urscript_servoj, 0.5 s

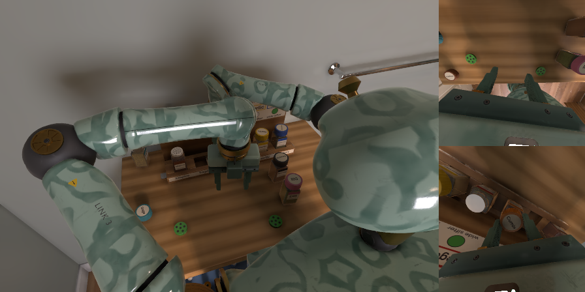R joints 112 -9 -89 48 -124 117 -24, 586 60 110, 0 0 -100, -67 74 0, 44. L joints 130 31 -95 124 146 -103 108, 380 91 147, 0 1 -100, -26 -97 -1, 58. Torso joints 218. Base. Camera 60 209 609, 70 -19 -69, -28 -96 -2
servoj([1.9502, -0.1528, -1.5474, 0.8403, -2.1561, 2.0472, -0.4211]) # right
rq_move(153) # right
servoj([2.2726, 0.5424, -1.6566, 2.1665, 2.5526, -1.7981, 1.8876]) # left
rq_move(120) # left
set_torso([0.218])
set_base([0.000, 0.000, 0.0000])

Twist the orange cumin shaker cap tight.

servoj([1.8975, -0.1547, -1.4367, 0.8411, -2.3170, 2.1333, 0.5020]) # right
rq_move(173) # right
servoj([2.2713, 0.5419, -1.6570, 2.1665, 2.5514, -1.7975, 1.8877]) # left
set_base([0.000, 0.000, 0.0002])
